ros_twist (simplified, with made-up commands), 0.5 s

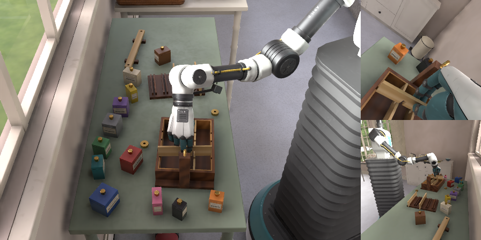R 590 -111 104, 2 4 -100, 46 88 4, 1, tips 14 37 124, 23 53 125, 6 54 125, -10 42 56, -22 42 51. Base. Camera 951 629 1030, -30 -65 -70, -91 42 0

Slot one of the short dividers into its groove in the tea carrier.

twist: {linear: {x: -0.003, y: 0.005, z: -0.002}, angular: {x: 0.02, y: -0.01, z: -0.13}}
gripper: {position: 0.000}
thumb: {thumb_x: 0.000, thumb_y: 0.000, thumb_z: 0.000}
index: {index_x: 0.000, index_y: 0.000, index_z: 0.000}
middle: {middle_x: 0.000, middle_y: 0.000, middle_z: 0.000}
ring: {ring_x: 0.000, ring_y: 0.000, ring_z: 0.000}
little: {little_x: 0.000, little_y: 0.000, little_z: 0.000}
cmd_vel: {linear: {x: 0.000, y: 0.000}, angular: {z: 0.000}}
